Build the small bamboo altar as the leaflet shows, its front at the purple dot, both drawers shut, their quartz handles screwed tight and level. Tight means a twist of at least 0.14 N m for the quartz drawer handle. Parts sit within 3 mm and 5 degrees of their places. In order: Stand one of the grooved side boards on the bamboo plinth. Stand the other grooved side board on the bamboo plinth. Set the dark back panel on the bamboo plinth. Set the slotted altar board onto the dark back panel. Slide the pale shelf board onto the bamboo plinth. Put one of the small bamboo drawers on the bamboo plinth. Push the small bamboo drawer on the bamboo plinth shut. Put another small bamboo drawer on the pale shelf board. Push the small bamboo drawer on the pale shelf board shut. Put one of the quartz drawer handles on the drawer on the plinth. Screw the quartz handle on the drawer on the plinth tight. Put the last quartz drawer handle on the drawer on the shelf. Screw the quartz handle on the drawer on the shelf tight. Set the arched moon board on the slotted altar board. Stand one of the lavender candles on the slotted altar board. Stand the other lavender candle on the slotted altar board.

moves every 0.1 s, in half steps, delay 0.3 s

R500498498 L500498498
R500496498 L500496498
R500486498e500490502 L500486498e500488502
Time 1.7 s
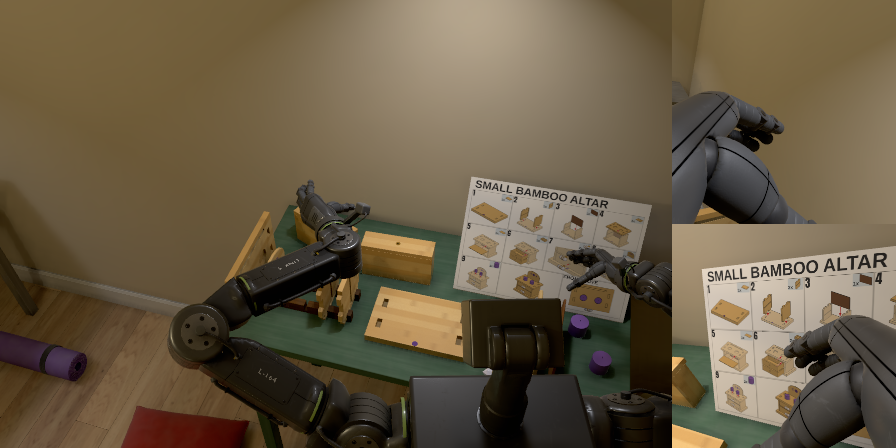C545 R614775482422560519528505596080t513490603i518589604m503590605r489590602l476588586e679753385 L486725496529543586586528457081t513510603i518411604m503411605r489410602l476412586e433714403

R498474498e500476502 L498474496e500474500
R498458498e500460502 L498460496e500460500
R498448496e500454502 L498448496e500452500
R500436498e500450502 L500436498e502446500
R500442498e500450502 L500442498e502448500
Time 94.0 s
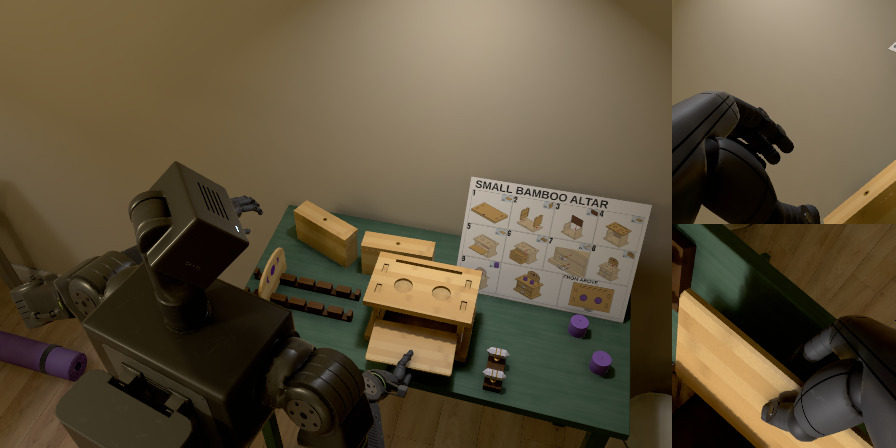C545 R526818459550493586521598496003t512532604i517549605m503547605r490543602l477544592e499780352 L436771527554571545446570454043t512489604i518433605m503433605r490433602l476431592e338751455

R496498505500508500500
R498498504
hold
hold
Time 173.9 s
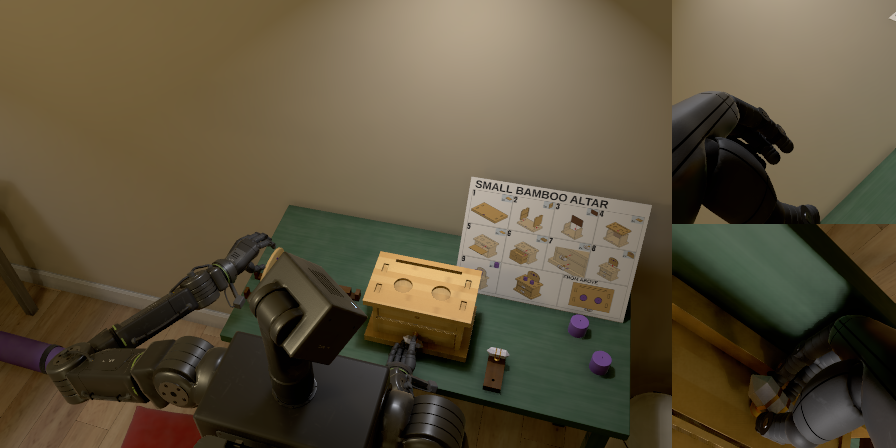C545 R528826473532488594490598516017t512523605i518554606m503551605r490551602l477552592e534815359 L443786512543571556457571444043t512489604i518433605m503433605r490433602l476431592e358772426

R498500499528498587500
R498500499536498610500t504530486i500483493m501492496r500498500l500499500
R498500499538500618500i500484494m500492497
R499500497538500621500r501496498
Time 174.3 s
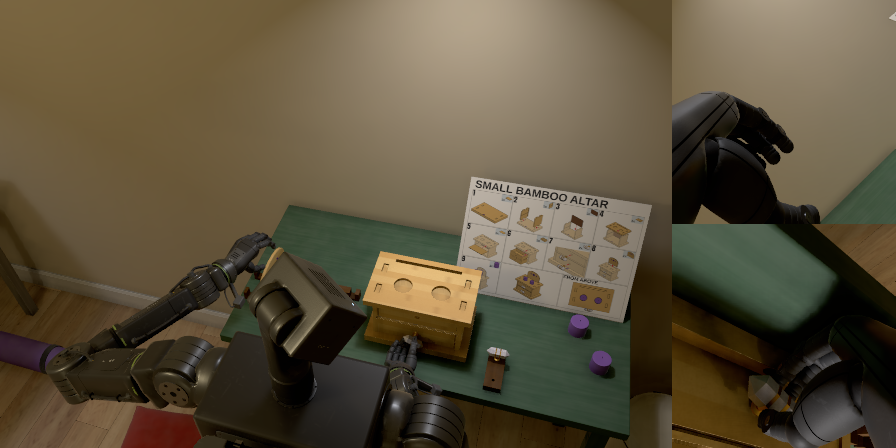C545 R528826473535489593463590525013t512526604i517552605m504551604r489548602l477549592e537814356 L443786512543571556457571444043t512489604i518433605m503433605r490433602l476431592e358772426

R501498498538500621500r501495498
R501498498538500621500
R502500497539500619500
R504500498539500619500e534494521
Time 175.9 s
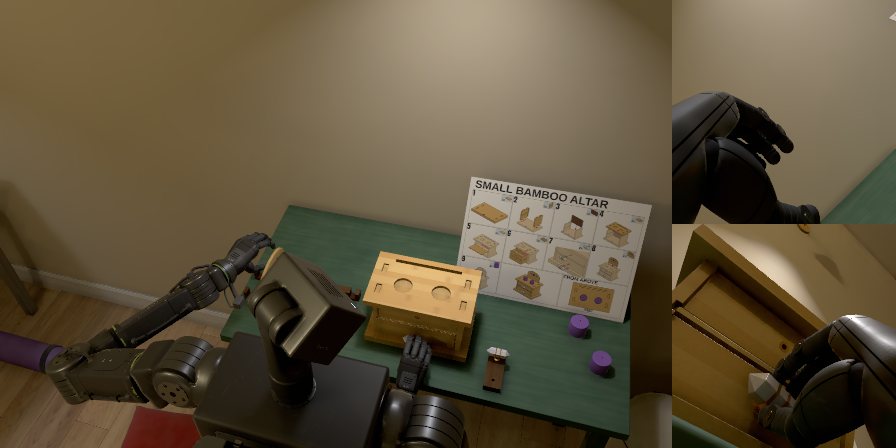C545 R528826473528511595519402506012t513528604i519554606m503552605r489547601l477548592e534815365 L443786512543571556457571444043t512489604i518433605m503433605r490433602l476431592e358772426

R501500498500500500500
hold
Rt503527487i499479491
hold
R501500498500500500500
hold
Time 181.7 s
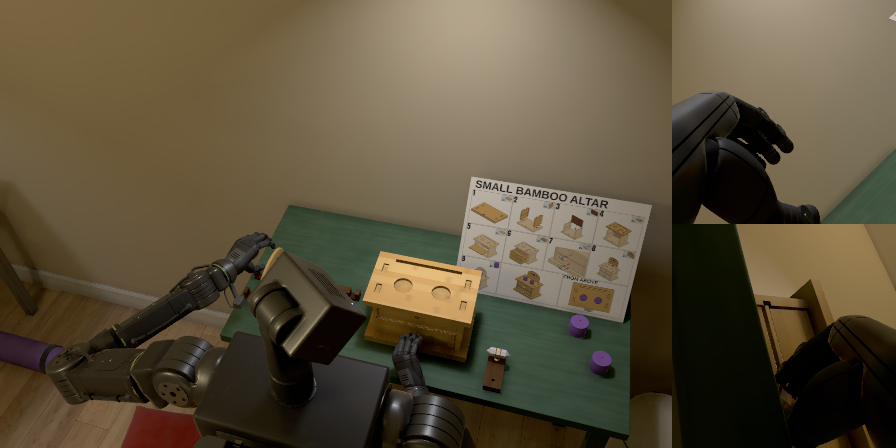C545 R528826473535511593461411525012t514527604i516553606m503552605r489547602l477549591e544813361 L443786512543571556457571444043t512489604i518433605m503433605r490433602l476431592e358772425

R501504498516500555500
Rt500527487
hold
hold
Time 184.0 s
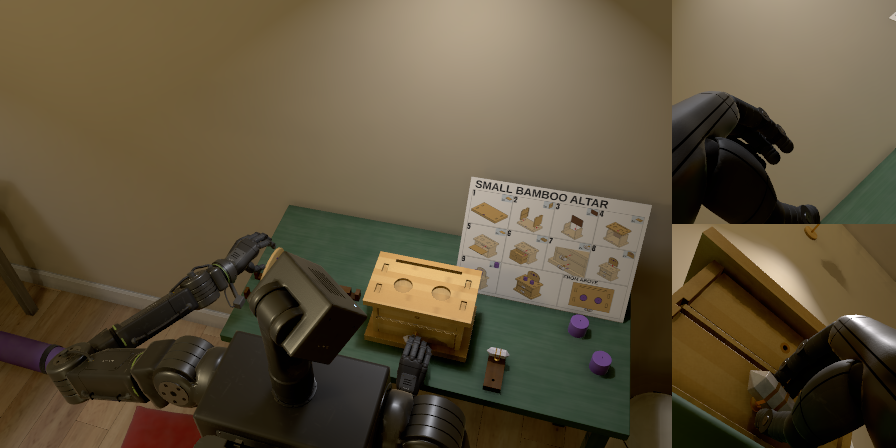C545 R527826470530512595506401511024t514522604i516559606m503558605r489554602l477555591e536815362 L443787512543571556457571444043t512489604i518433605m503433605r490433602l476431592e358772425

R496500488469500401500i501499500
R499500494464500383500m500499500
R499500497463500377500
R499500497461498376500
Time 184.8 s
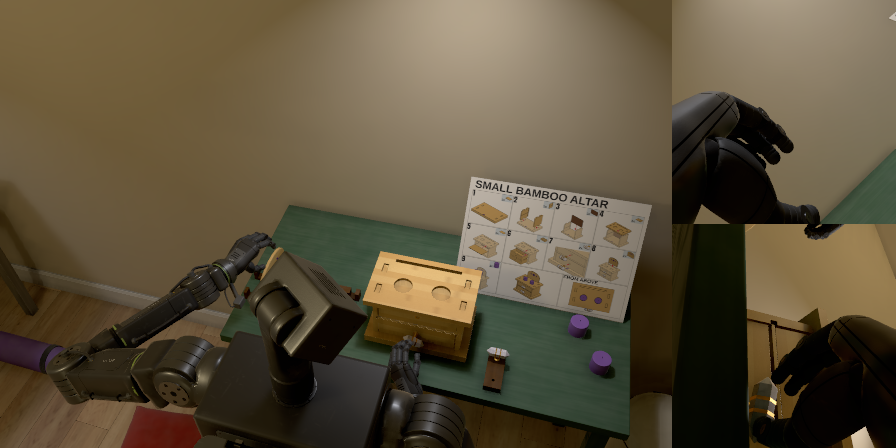C545 R526826467541505591417461539027t513520604i518560605m503559605r489560603l477561591e546810349 L443786512543571556457571444043t512489604i518433605m503433605r490433602l476431592e358772425

R504500498460500378500e452510496
R504500498460502378500
R502500497460502378500
R502500497460502378500
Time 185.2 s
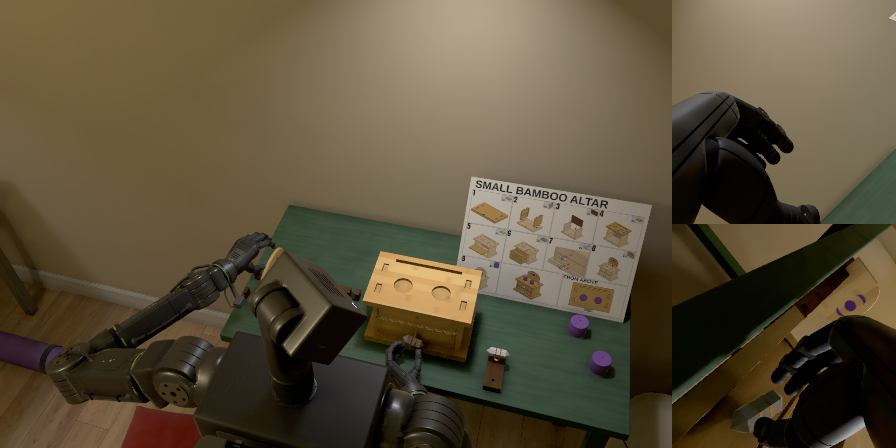C545 R526826467540493591421548538027t512520604i518560605m503559605r489560603l477561591e541810346 L443786512543571556457571444043t512489604i518433605m503433605r490433602l476431592e358772425

R504500501463502387500e476514539
R508498510473502416500e500512546
R510498521483502447500
R511498527
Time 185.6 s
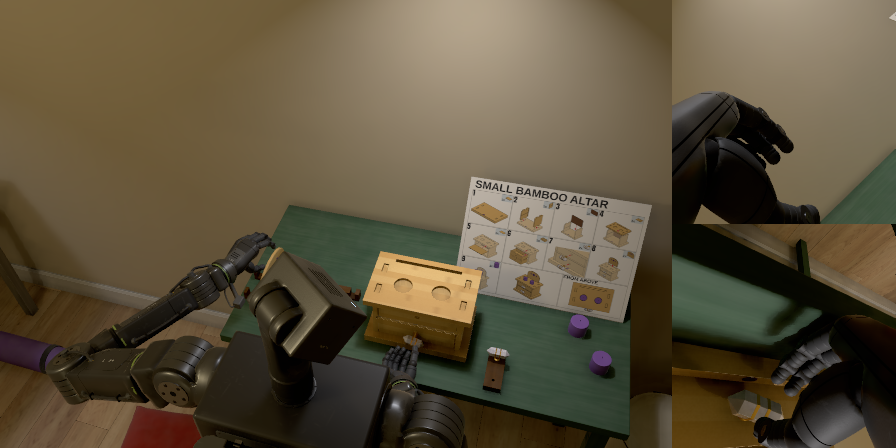C545 R526826468533488594476595521027t512520604i518560605m503559605r489560602l477561591e533813350 L443786512543571556457571444043t512489604i518433605m503433605r490433602l476431592e358772425

R509500526t500503500i500496500m501496500r500495500l500496500
R506502519t500504500i500495500m500495500r500494500l500495500
R505502511i500495500m500495500r500494500l500495500
R502500504501500503500t500503500i500495500m500495500r500494500l500495500
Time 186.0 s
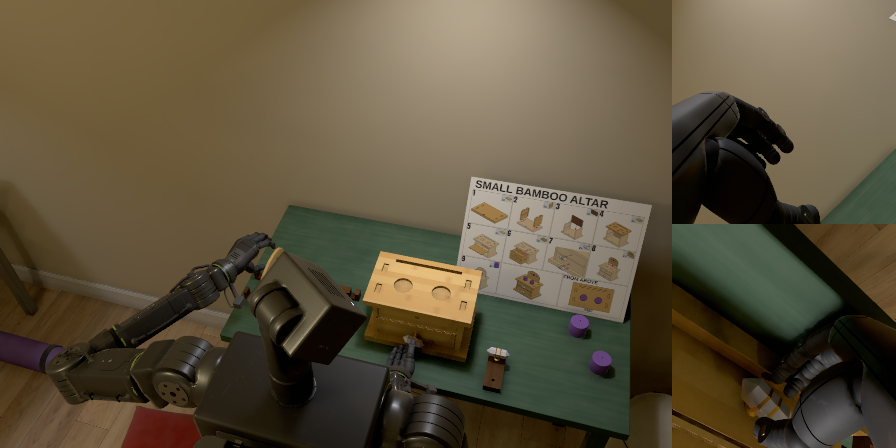C545 R528826472532488594492598516023t513521604i518558605m503556605r489557603l477559591e534814357 L443787512543571556457571444043t512489604i518433605m503433605r490433602l476431592e358772425

R503498499503500507500t500498500i500495500m500495500r500494500l500495500
R501498498505500513500i500495500m500495500r500494500l500495500
R501498498508500530500t500502500i500499500m500499500r500495499l500494500
R500498500519500564500t501516496i499493497m500497498
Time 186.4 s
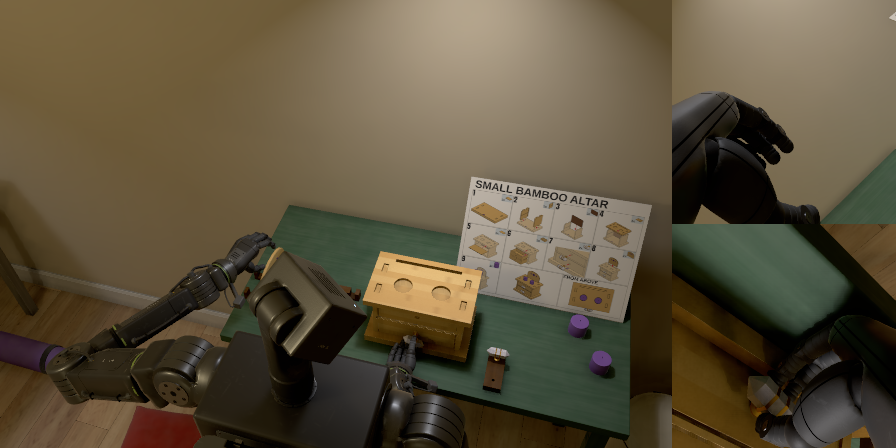C545 R528826473532488594490598516017t513522604i518553606m503551606r489551603l477554591e534815359 L443786512543571556457571444043t512489604i518433605m503433605r490433602l476431592e358772425

R498498499531498596500t503527490i499488494m501494496
R501498498537500615500t504530487i499484493m501490495r501496498
R499498497540500622500r501495498
R501498498542500623500m500489495l500499500
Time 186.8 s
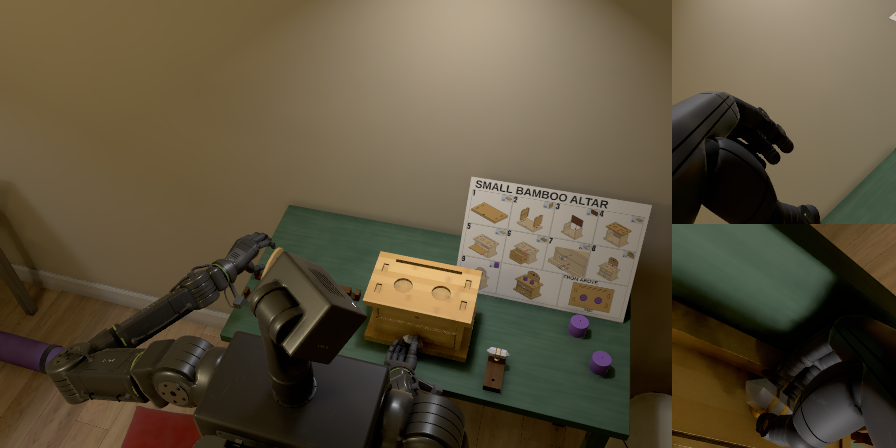C545 R528826474536490593459588526013t512524604i517551605m503550605r489547602l477548591e537814356 L443786512543571556457571444043t512489604i518433605m503433605r490433602l476431592e358772425

R502498497542500623500r501497499
R502498497540500625500t503529487r501497499
R505500496539500624500e540492516
R505500496539500624500
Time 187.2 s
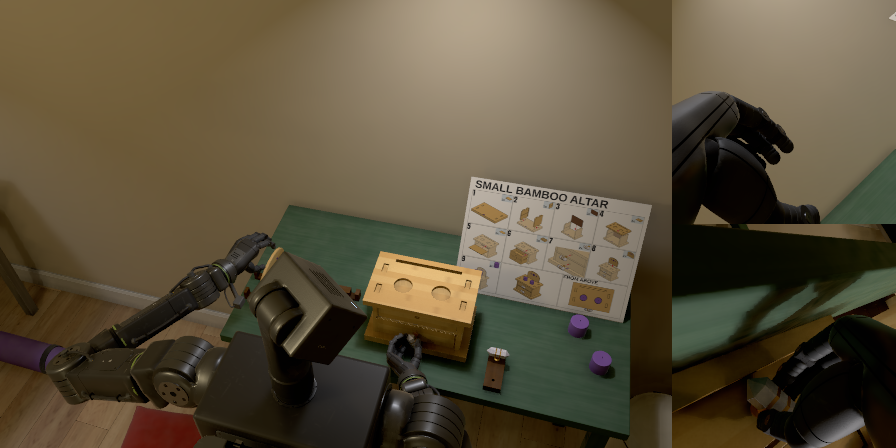C545 R528826474542497591411519542012t513525604i516550605m503550605r490545602l477547591e543811352 L443786512543571556457571444043t512489604i518433605m503433605r490433602l476431592e358772425

R507502497540500622500
R505504496540500622500
R505504496540500622500
R504504498539500624500
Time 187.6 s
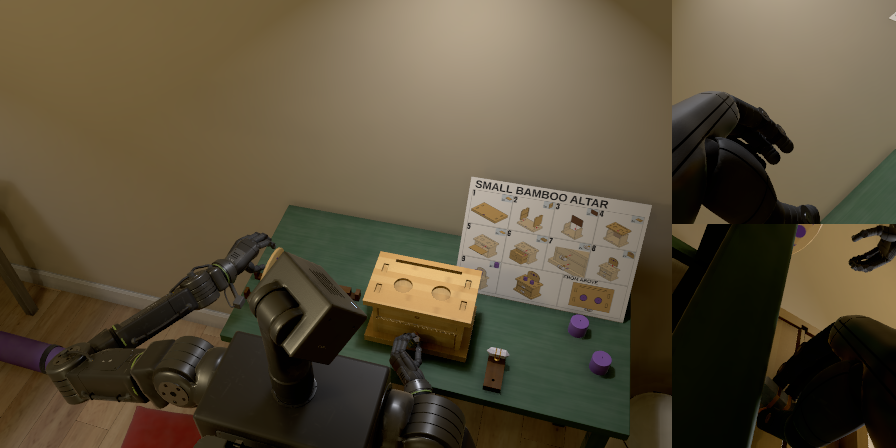C545 R528825474541506591421451538012t513525604i516551605m503550605r490546602l477547591e548811356 L443786512543571556457571444043t512489604i518433605m503433605r490433602l476431592e358772425

R504504498538500618500t502527488i500482493r500496498
R502506497533500600500
R502506497525500580500
R504506498516500557500
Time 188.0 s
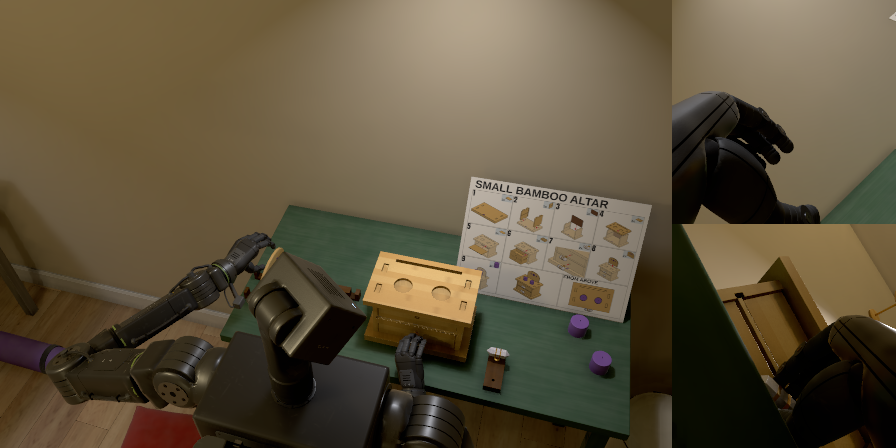C545 R528825473533511594478404519012t513526604i516552605m503551605r489547602l477547591e542814362 L443786512543571556457571444043t512489604i518433605m503433605r490433602l476431592e358772425

R504506498512500542500
R504506498509500533500
R503506499506500526500
Rt508528488i502485494m501486494r502492497
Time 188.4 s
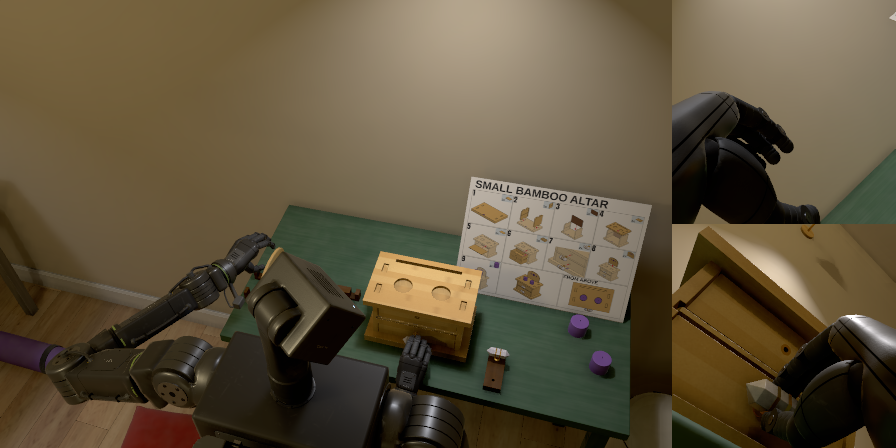C545 R528825473528511595519402505013t509526604i515550605m503552606r488549603l477547591e535815365 L443786512543571556457571444043t512489604i518433605m503433605r490433602l476431592e358772425

R503508499
hold
Rt509528488i499488495r501491496
hold
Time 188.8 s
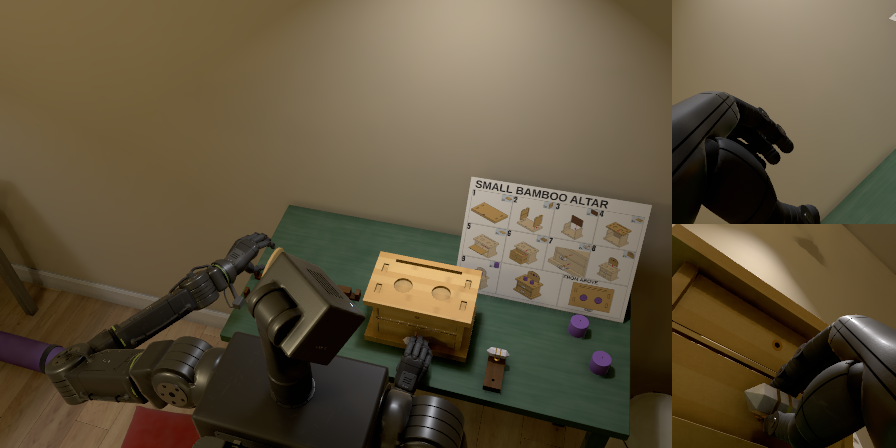C545 R528825473528510596527404503013t508525604i518549605m504552606r489550603l477547591e533815366 L443786512543571556457571444043t512489604i518433605m503433605r490433602l476431592e358772426

R503500499500500500500
Rt510528488r501492497
hold
R501502498
Rt510529487
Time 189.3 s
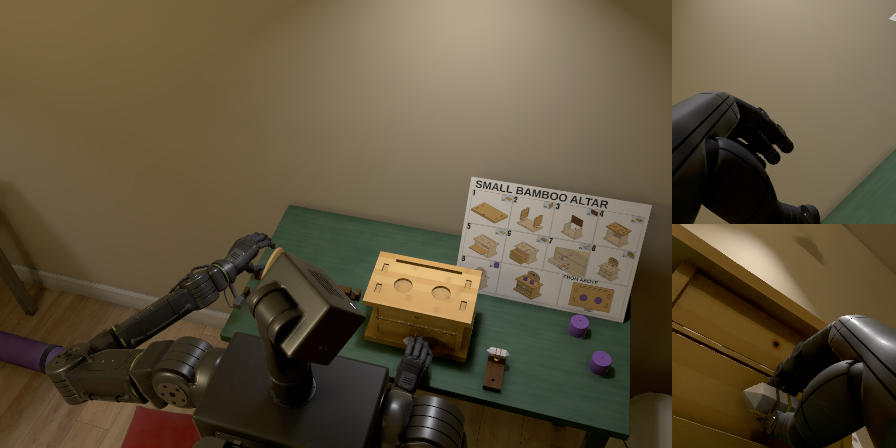C545 R528825473528510596526404502013t509525604i518549605m504552606r489550602l477547591e533815366 L443787512543571556457571444043t512489604i518433605m503433605r490433602l476431592e358772425

R501500498500500500500
hold
Rt511529487
hold
R501500498500500500500
hold
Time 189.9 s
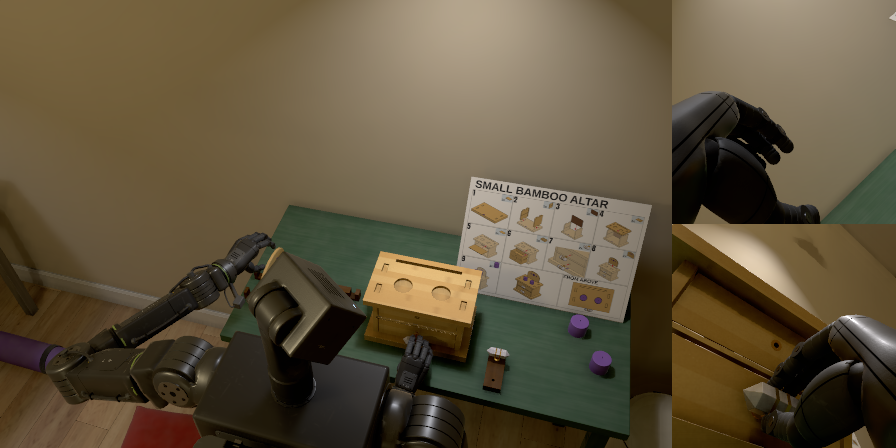C545 R529825473528510595525403503013t510525604i518549605m504552606r489550602l477547591e533815365 L443786512543571556457571444043t512489604i518433605m503433605r490433602l476431592e358772426

Rt512529487
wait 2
R501504498495500494500t507517494i499493497m500492497r501496498
R498508499490500483500t501502500i500499500m500499500r500499500
R498508499488500475500t500499500i500501500m500501500r500501500l500501500
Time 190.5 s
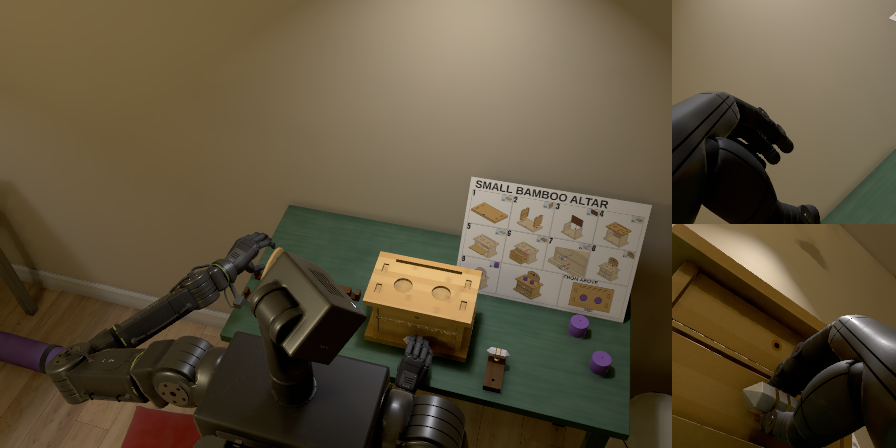C545 R529825473528510595524403503013t510525604i518549605m504552606r489550602l477547591e534815365 L443786512543571556457571444043t512489604i518433605m503433605r490433602l476431592e358772425

R499508497490500472500t500498500i500501500m500501500r500501500l500502500
R499506497491498477500t500497500i500500499m500501499r500502500l500503500
R499504494494498484500t500496500i500500499m500501499r500502500l500503500
R495502487497500491500t501494500i500503499m500504499r500506499l500508500
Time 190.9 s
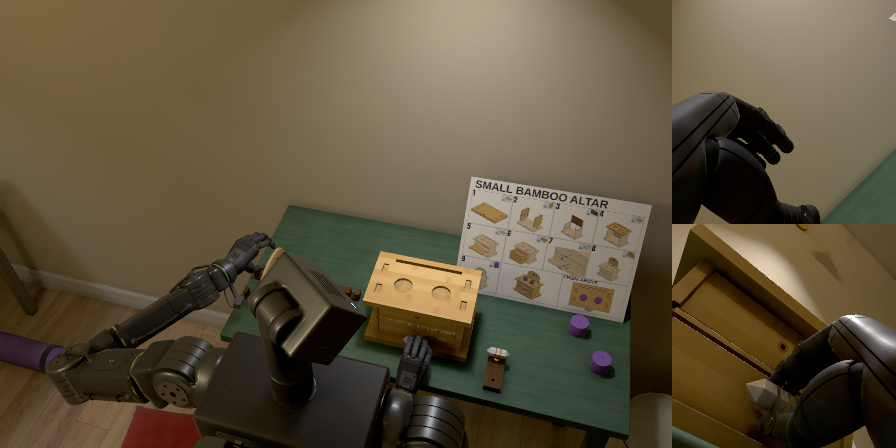C545 R528826473530512595509401509018t510524604i518554606m504556606r489552603l477548591e535815364 L443786512543571556457571444043t512489604i518433605m503433605r490433602l476431592e358772425

R493500478t502496500i500504499m500504499r501508499l500510500
R491500467502500504500t502498500i499504499r501506500l500509500
R490498462504500512500t501500501i499502500m500501500l500506500
R490500462506500516500m500499500
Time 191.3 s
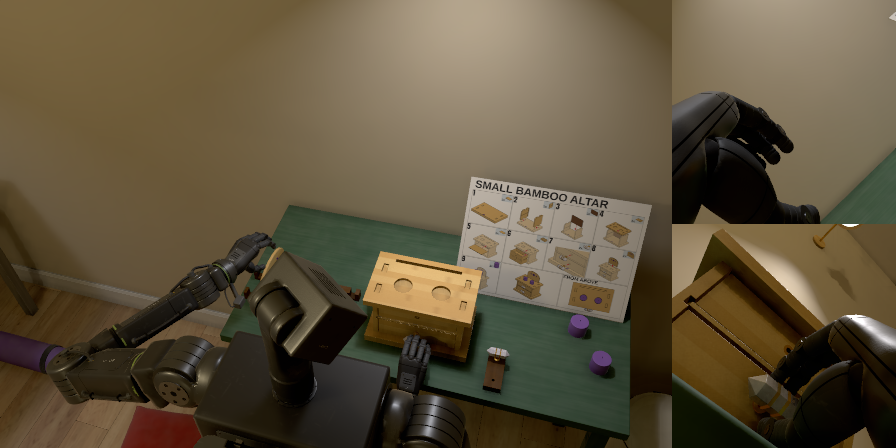C545 R527826471530512594504401511028t511519604i518558605m504560605r489559602l477557591e536815362 L443787512543571556457571444043t512489604i518433605m503433605r490433602l476431592e358772425

R492498465506500519500t501501500i500499500
R494500477t501501500i500499500
hold
hold
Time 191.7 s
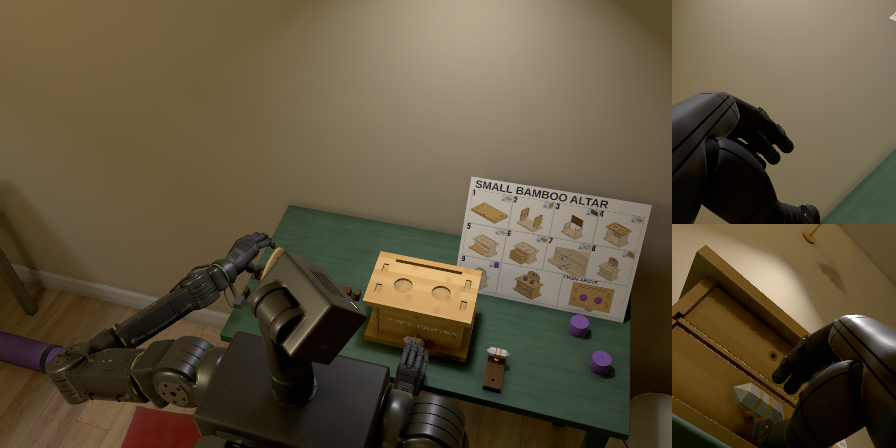C545 R526826465529512595512401509028t512519605i517560605m504559605r490560602l477561592e535814357 L443786512543571556457571444043t512489604i518433605m503433605r490433602l476431592e358772425

hold
R502490497502494497500
R505478493503486492500
R508458491504474483500
R513440487503462475500t500498500i500501500m500502500r500501500l500501500
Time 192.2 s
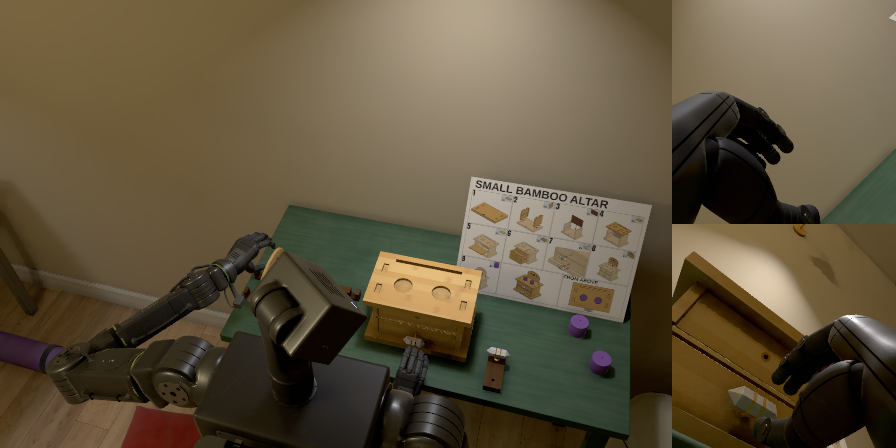C545 R525826464529512595515401508027t513519605i517559605m504559605r490560602l477561591e535814356 L443787512543571556457571444043t512489604i518433605m503433605r490433602l476431592e358772425

R525416485499452470500e638448479
R537396484492444470500t500499500l500501500
R553380486476444474500
R568374489462448481500
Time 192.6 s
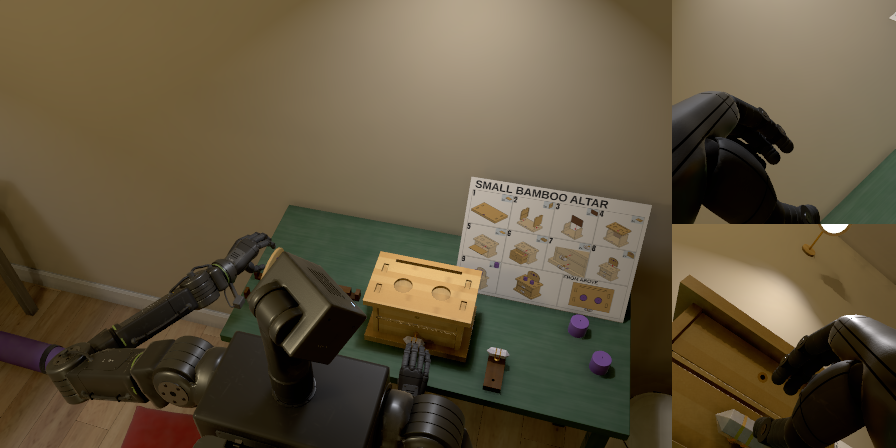C545 R526818463513509599503400508028t513519605i517560605m504560605r490561602l477562592e550809353 L443787512543571556457571444043t512489604i518433605m503433605r490433602l476431592e358772425

R576382492447460488500
R581400495437470496500
R579424501431482501500
R576442506429490505500e519456479
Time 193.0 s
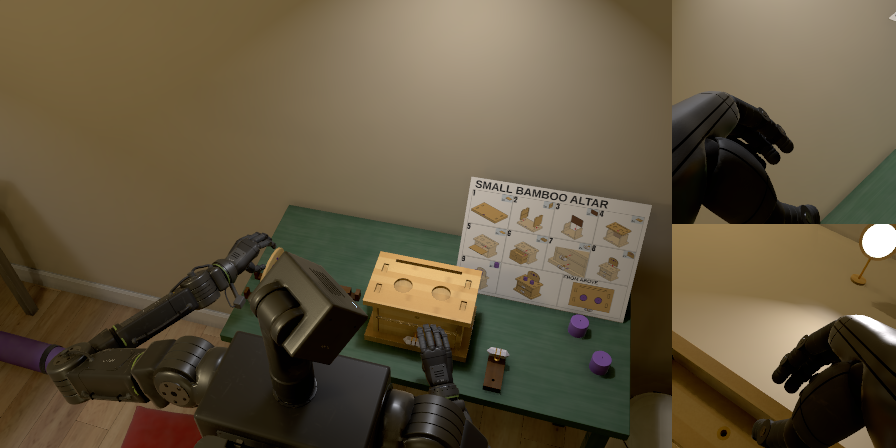C545 R536798461483526595484404523030t513518605i517560605m504561605r490561603l477562591e580787348 L444786512543571556457571444043t512489604i518433605m503433605r490433602l476431592e358772425

R576462506428496506500e490512490
R581482505427504508500
R585504507427512508500
R581520512426518505500
